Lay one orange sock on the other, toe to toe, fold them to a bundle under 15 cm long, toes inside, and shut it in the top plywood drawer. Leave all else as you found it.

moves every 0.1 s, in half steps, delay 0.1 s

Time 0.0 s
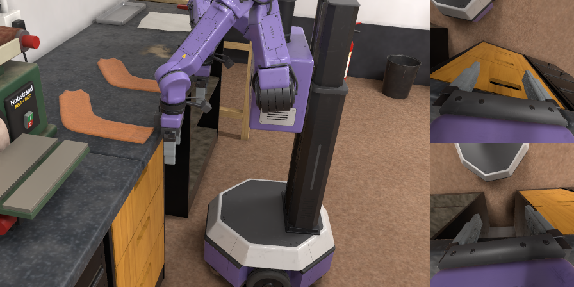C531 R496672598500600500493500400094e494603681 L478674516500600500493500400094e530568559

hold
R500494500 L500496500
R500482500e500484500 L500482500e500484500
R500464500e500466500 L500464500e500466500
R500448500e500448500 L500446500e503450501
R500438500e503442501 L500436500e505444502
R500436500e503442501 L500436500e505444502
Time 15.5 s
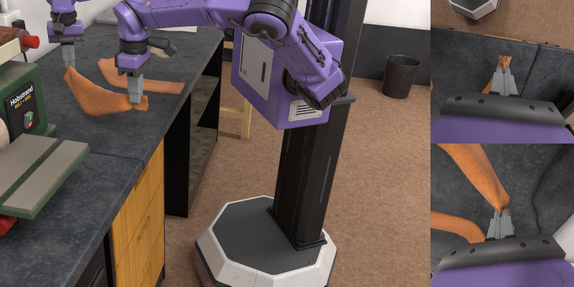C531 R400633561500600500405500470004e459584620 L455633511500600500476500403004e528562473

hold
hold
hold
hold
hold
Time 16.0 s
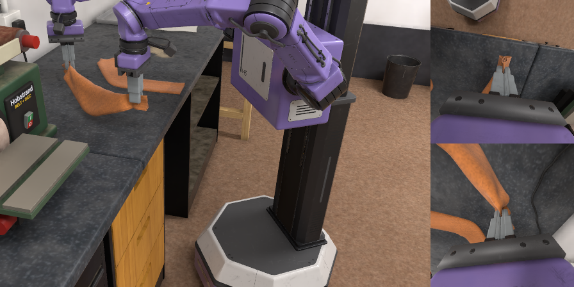C531 R400633561500600500405500470004e459583620 L455633511500600500476500403004e528562473

hold
hold
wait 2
Le497508493
Le491522478
Le485540461
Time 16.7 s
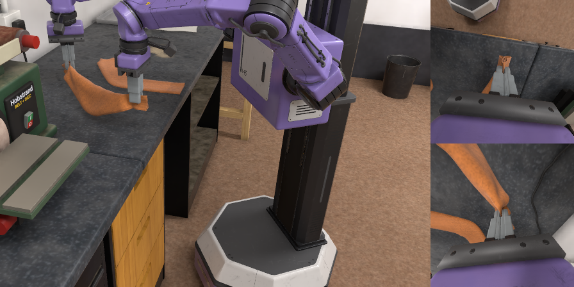C531 R400633561500600500405500470004e459584620 L455633511500600500476500403004e528562473

L500500500e479554452
Le477562453
R498500518500498500500 L500500517e474554472
R496498562500496500500 L499500565500496500500e464528512
R491498609500494500500 L499498614500494500500e455502556
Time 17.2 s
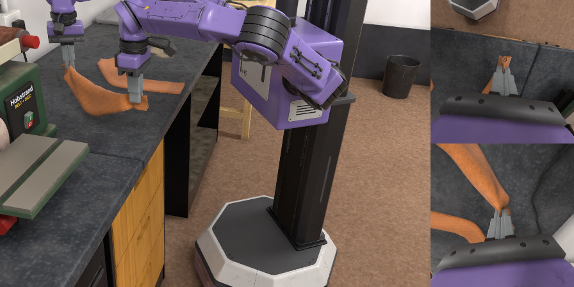C531 R400633561500600500405500470004e459584621 L455633511500600500476500403004e524572465

R489498644499494498500 L499498653500494500500e451486588
R489500654499494498500 L500498665500494500500e452484602
R491500652499492498500 L501500663500494500500e455488610
R494500649502492499500 L503500658501492502500e459494615
R497502647502492499500 L506500659503492501500
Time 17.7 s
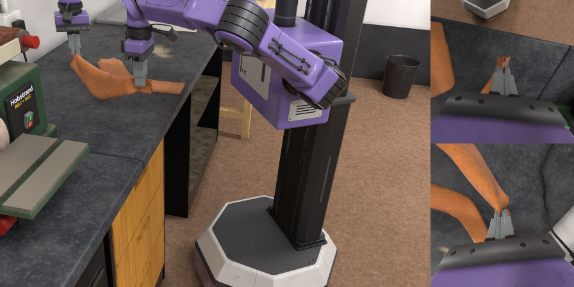C531 R397632590500600499406499465004e464583645 L455632542500600499481499402004e513570486

R510506640 L515504653
R528516627 L532514642
R547530608 L548528623e492502578
R554546588502498499500 L556544600501498502500e495506560
R552558572 L558556583
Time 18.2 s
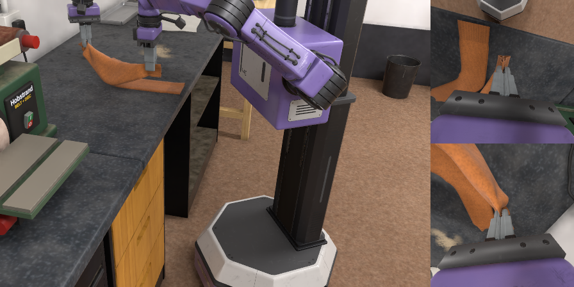C531 R402635617499600500407499462004e473588664 L460635571500600500484500401004e510571505

R545566560 L554562571
R539566551 L547564561e490518534
R533566541 L539566549e478534521
R528562532 L529566536e469550508
R520558524 L516564519e470552499
